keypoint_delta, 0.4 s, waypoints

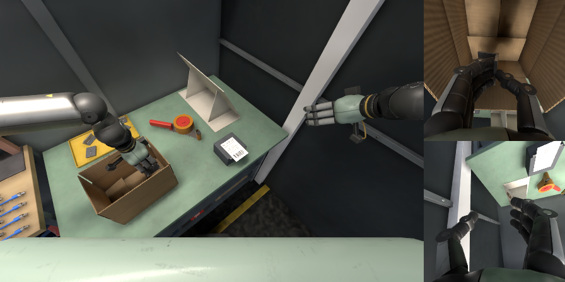R 361 415 405, -26 76 60, -94 -4 -34, 59, tips 0 -40 145, 23 37 146, 0 37 146, -23 38 146. L -253 593 306, 10 99 9, -65 0 76, 0, tips 0 10 144, 23 -6 146, 0 -6 146, -23 -6 147. Base. Head 0 55. Camera 748, 0 82 57, 100 0 0

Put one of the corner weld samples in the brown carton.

R500500499495500499503500502t500500500i500500500m500500500r500500501 L511582484501499502501499502t500471482i500522488m500517491r500520490 B500500500
